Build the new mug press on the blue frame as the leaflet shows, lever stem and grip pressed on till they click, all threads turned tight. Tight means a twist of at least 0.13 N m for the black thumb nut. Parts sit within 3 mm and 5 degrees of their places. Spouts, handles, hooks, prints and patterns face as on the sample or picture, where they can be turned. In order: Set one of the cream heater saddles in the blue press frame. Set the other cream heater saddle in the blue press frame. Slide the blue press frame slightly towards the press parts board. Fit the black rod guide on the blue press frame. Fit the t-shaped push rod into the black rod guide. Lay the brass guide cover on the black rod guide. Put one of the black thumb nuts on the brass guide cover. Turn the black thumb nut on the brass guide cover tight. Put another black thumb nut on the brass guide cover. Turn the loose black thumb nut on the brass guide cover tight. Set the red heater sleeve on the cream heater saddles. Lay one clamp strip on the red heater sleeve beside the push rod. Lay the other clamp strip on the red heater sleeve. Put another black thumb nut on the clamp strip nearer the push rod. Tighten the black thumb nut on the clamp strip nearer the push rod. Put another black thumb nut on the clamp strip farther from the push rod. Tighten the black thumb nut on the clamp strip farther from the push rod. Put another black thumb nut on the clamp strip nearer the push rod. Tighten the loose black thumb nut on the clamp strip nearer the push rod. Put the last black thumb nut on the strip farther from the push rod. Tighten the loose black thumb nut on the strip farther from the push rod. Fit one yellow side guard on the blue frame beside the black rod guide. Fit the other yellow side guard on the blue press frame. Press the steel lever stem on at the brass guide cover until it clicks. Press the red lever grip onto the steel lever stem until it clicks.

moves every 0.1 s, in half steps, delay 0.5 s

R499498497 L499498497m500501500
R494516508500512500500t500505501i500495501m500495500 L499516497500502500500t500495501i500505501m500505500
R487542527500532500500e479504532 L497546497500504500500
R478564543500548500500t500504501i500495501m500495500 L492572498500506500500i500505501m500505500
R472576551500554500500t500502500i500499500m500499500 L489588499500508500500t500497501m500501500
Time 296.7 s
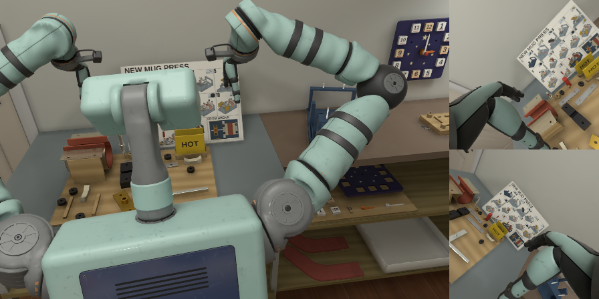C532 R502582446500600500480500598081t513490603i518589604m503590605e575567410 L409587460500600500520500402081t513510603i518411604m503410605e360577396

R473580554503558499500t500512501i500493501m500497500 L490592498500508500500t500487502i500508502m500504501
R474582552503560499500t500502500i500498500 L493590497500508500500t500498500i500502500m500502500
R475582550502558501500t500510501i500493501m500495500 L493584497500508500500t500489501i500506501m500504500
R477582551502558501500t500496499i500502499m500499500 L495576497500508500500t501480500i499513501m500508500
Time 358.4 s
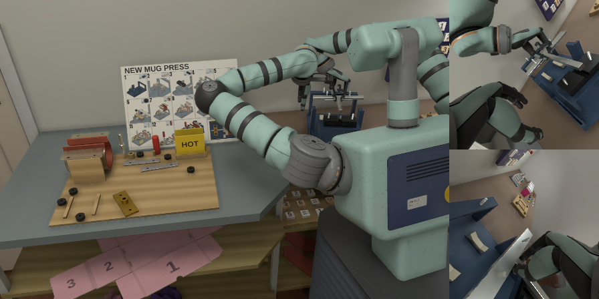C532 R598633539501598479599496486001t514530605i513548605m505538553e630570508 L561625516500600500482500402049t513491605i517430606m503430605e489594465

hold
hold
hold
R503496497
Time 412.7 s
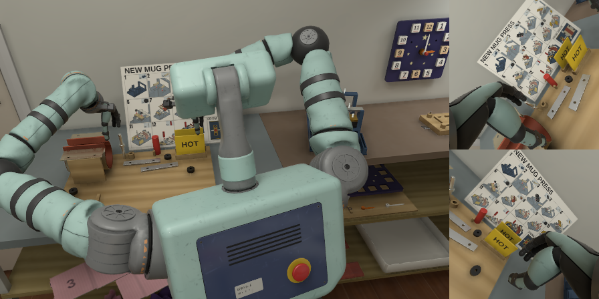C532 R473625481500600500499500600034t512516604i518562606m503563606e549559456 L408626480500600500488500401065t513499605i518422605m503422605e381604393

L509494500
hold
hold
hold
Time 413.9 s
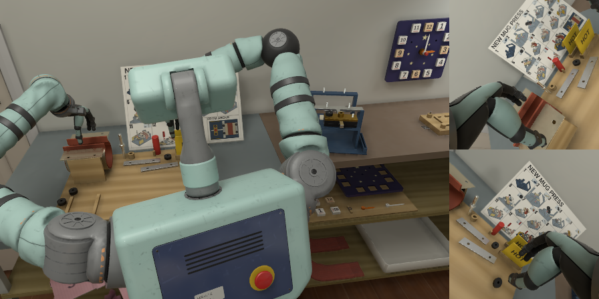C532 R458626477500600500497500600034t512516604i518562606m503563606e531559453 L393625477500600500490500400065t513499605i518422605m503422605e364604388

R511566501499478502500 L496516505502490501500
R504550500499488502500 L499504497
R503528499500494500500
hold
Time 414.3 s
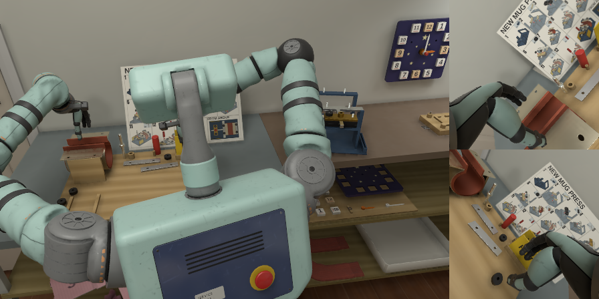C532 R466642481500600500469500595039t513514604i518565606m503566606e541567459 L387629488501600499506499400065t513499605i518422605m503422605e367606396

hold
hold
R501496498
hold
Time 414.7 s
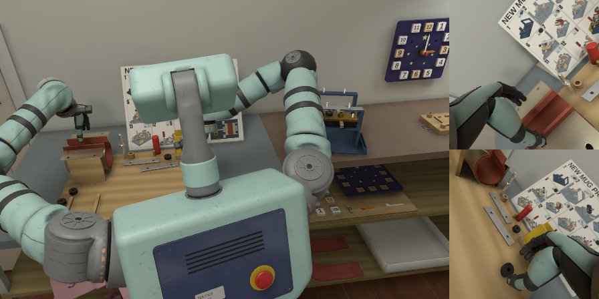C532 R467656482500600500455500589039t513514604i518565606m503566606e545576465 L385633490500600500512500401065t513499605i518422605m503422605e368607398

R499496497
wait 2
R501496498
hold
R501500498 L501500498
R501514498 L501514498
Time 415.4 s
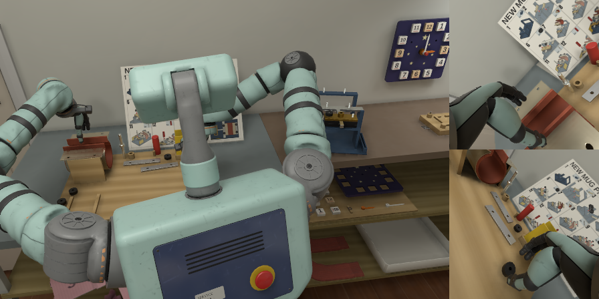C532 R467656482500600500455500589039t513514604i518565606m503566606e544576465 L385633490500600500512500401065t513499605i518422605m503422605e368607397

R503528499 L499526497500502500500
R503532499 L498530499
R501526498 L501526498
R501514498 L503514497
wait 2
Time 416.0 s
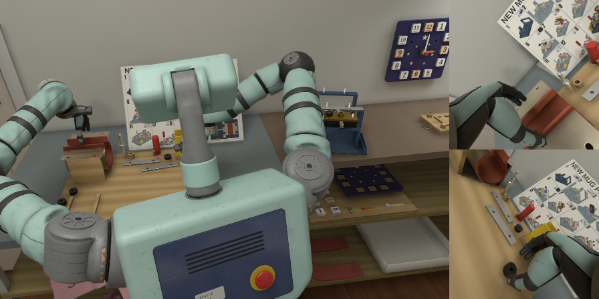C532 R467657481500600500455500589039t513514604i518565606m503566606e544577466 L385634490500600500512500401065t513499605i518422605m503422605e368608397

R503498499
hold
R503498499
R503498499
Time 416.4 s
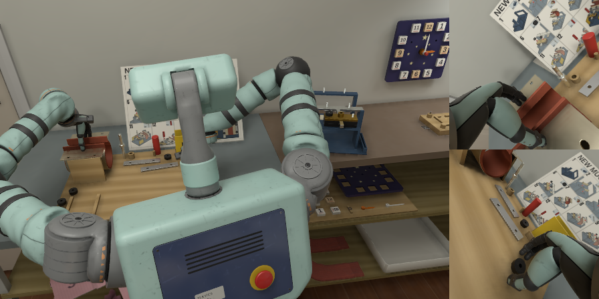C532 R467663482500600500455500589039t513514604i518565606m503566606e542581467 L385640490500600500511500401065t513499605i518422605m503422605e367611397

hold
R503498499
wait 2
Rt500506500i500494500m500494500 Lt500496500i500505500m500505500
hold
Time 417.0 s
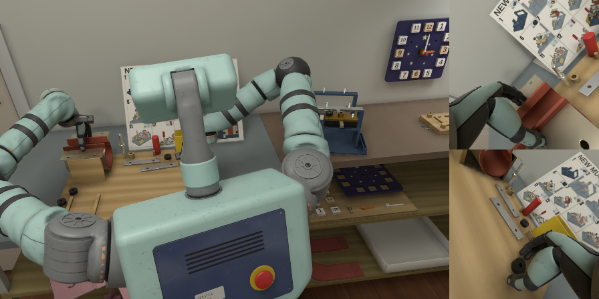C532 R467664482500600500455500589039t513514604i518565606m503566606e542581467 L385640490500600500511500401065t513499605i518422605m503422605e367611397

Ri500494500m500494500 Lm500505500
Rt500504500i500494500m500494500 Lt500496500i500505500m500505500
Rt500504500i500494500m500494500 Li500505500m500505500
Rt500504500i500494500m500494500 Lt500497500i500505500m500505500
Rt500504500i500493500m500494500 Lt500497500i500505500m500505500
Rt500499500i500498500m500494500 Lt500497500i500505500m500505500
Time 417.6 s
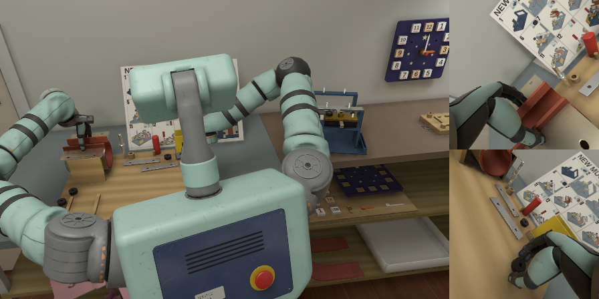C532 R467664482500600500455500589030t513518604i518560606m503561606e542581467 L385640490500600500511500401058t513497605i518427605m503426605e367611397

Rt500499500i500499499m500494499 Lt500500499i500501500m501500500
Lt500493500i500503500m500501500
Rt500509498i500493498m500499499 Lt500486499i500507499m500502499
Rt501515497i499489498m501498499 Lt501482499i499510499m500505499
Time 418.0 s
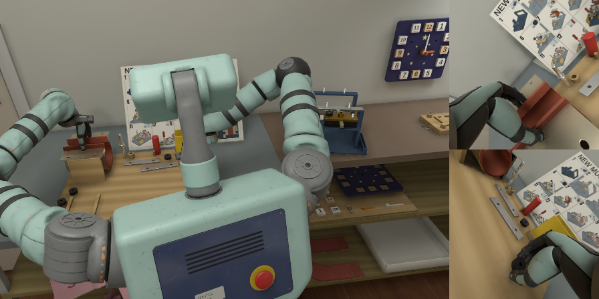C532 R467664482500600500455500589021t513521605i518555606m503554606e542581467 L385640490500600500511500401050t513494605i518431605m503431605e367611397

Rt501514497i499491498
Rt501514496i499490497m500497498 Lt501483498i499512498m500507499
Rm500496498
hold
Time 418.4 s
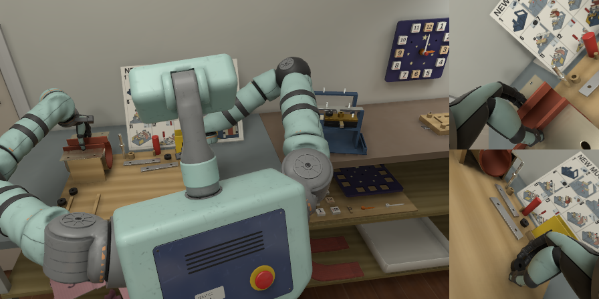C532 R467664482500600500455500589020t513519605i518553605m503550606e542581467 L385640490500600500511500401048t513493604i518433606m504432605e367611397

Rt502514497
Ri500489497
Rt502515496
R502496496i499489496
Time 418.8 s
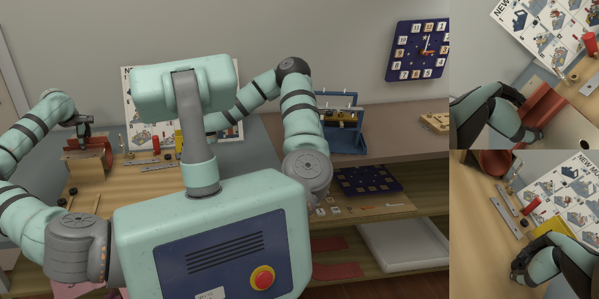C532 R467664482500600500455500589017t512521604i518552606m503550605e542581467 L385640490500600500511500401046t513491605i517433605m503433605e367611397

Rt503516496
Ri499488496
Ri499488496
hold
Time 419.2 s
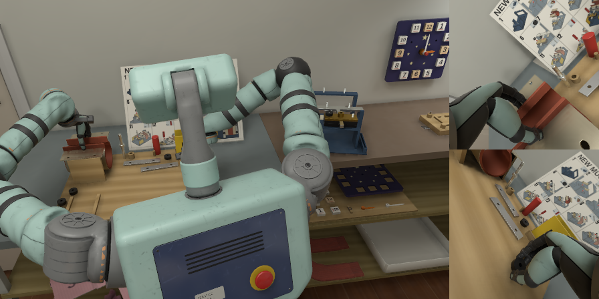C532 R467664482500600500455500589017t512521605i518552606m503550605e542581467 L385640490500600500511500401046t513492605i517434605m503433605e367611397

R501492498t502517495i499487495 L501492498
R501470498 L501470498
R501444498 L503440497
R496418494502494501500t503518495 L509414495
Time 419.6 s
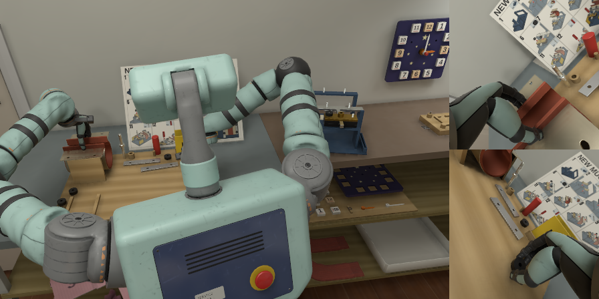C532 R467663481500600500455500589017t513522605i518552606m503550605e542581467 L385640490500600500511500401046t513492605i517434605m503433605e367611397

R489400491503484499500 L519398493
R479396488501476498500 L546406486
R469398486498470499500 L574426479
R469406486499476502500 L590444476
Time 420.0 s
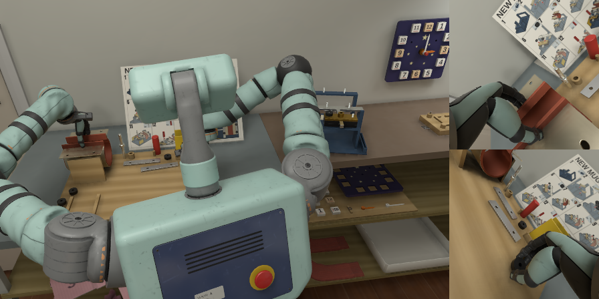C532 R467659482500600500455500589017t512522605i519552606m503550605e543579467 L385637490500600500511500401046t513492605i517434605m503433605e368610397

R475420488500484500500 L598454473500502500500
R486454491500492500500 L599458471
R495484496 L598460473
L590462476
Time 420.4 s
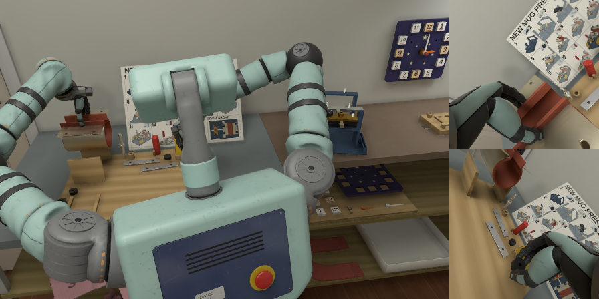C532 R463638480500600501443500582017t512522605i519552606m503550605e547570461 L392617488500600500511500401046t513492605i517434605m503433605e370601399

L578466479
L544476485
L514488493
Rt504518495i498486495
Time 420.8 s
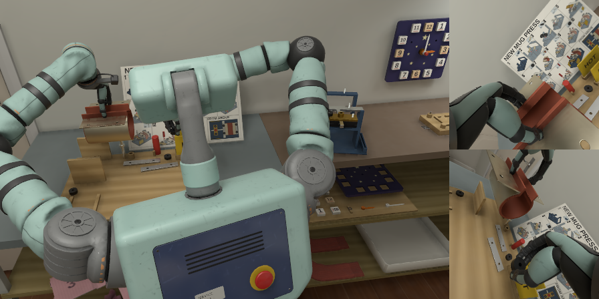C532 R458625478500600500435500576017t512522605i519552606m503550605e547565458 L413608482499600500510500401046t513492605i517434605m503433605e374592402

hold
hold
R503496497 L502496496
B500497499
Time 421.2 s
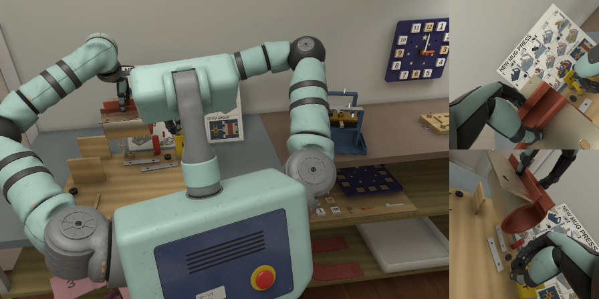C532 R459625478500600500435500576017t512522605i519552606m503550605e547565458 L426602478499600500510500401046t513492605i517434605m503433605e380585405

B499490497
B498479494
L511494501500500500500 B496468491
Rt501518495m500497499 B495458488
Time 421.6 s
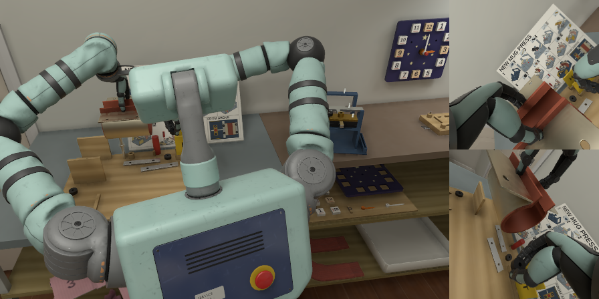C532 R458625478500600500435500576017t514522605i517552606m503550605e547565458 L426602478500600500510500401046t513492605i517434605m503433605e380585405

B495450486
B494444484
B493440482
B492437482
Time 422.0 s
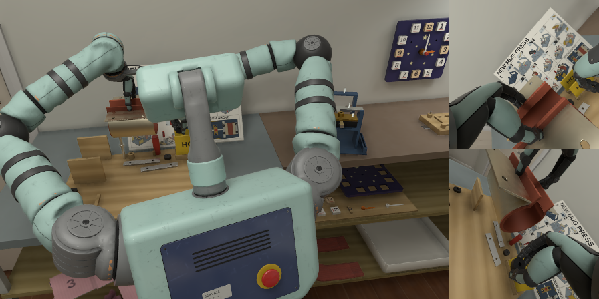C532 R465625480501600500436500577017t514522605i517552606m503550605e553565459 L432603481500600500509500400046t513492605i517434605m503433605e385585407

B492436482
B493437482
Lt500482498i501511499 B493441482
B494446484
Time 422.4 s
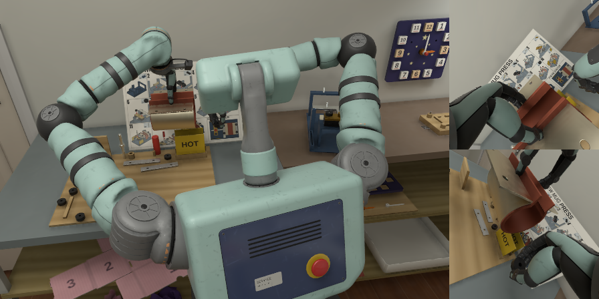C532 R495625487500600500439500579017t513522605i517552606m503550605e579565461 L463603490500600500504500400046t513492605i517434605m503433605e409585417

B495453486
B496462489
B496471492
B498482495
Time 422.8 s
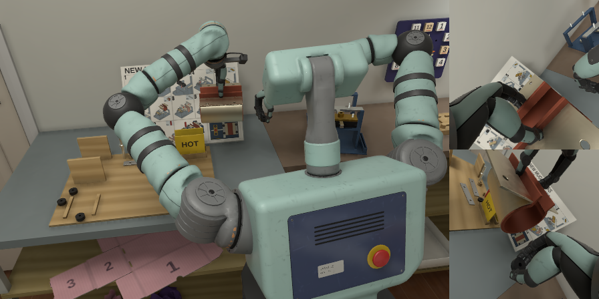C532 R531625494500600500444500583017t513522605i517552606m503550605e613565463 L499602498500600500498500400046t513492605i517434605m503433605e440585429

B500492498
B505494498
B513487496
B523478493
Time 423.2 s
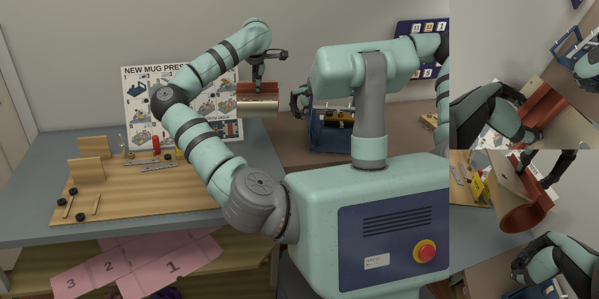C532 R556625497499600500447500585017t513522605i517552606m503550605e638565464 L524602503500600500495500400046t512492605i519434606m503433605e464586436

B531469491
B536462489
B540458488
Lt502482498i499511498 B541457487
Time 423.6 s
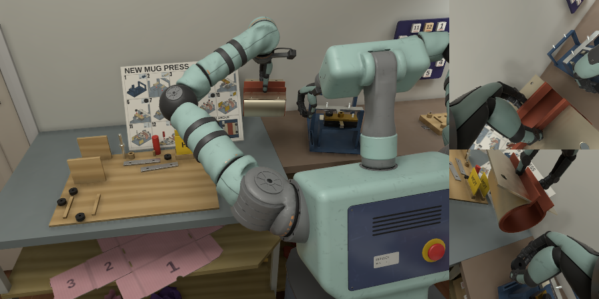C532 R560624499500600501448500585017t513522605i517552606m503550605e644565464 L528602504501600500494500400046t512492605i519434606m503433605e471586439

B541457487
Rt501517495i500485494m500498500 B538461488
B532466490
B525473492
